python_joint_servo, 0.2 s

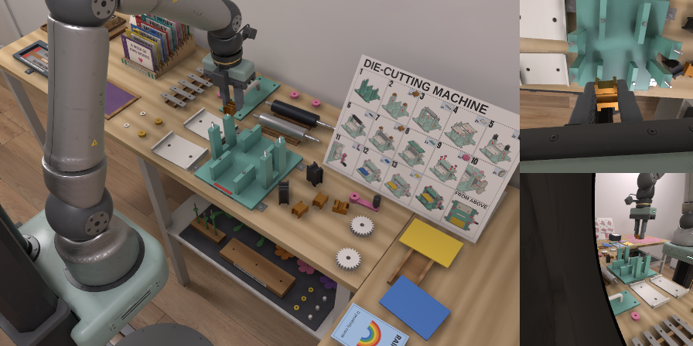R joints 3 16 7 113 -3 51 -4, 482 23 217, 0 0 -100, 16 -99 0, 25. Torso joints 531. Camera -168 -634 981, 50 45 -74, 63 -78 -5
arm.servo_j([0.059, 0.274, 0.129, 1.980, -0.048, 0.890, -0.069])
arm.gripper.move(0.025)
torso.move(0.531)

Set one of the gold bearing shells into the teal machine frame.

arm.servo_j([-0.046, 0.338, 0.127, 1.924, -0.050, 0.889, 0.183])
arm.gripper.move(0.016)
